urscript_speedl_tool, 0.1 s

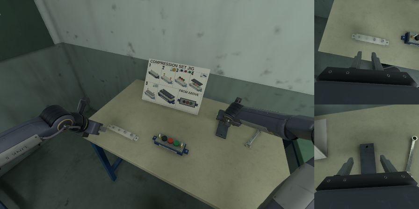R 393 579 525, 29 80 52, 87 0 -49, 78. L -261 490 400, 19 84 52, 94 0 -35, 28. Base. Camera 646, 0 65 76, 100 0 0

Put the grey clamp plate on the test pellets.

speedl(in_tool([-0.046, 0.008, 0.083, 0.00, 0.00, 0.00]), a=5) # right
rq_move(75) # right
speedl(in_tool([0.000, 0.000, 0.000, 0.00, 0.00, 0.00]), a=5) # left
rq_move(190) # left
set_base([0.000, 0.000, 0.00])
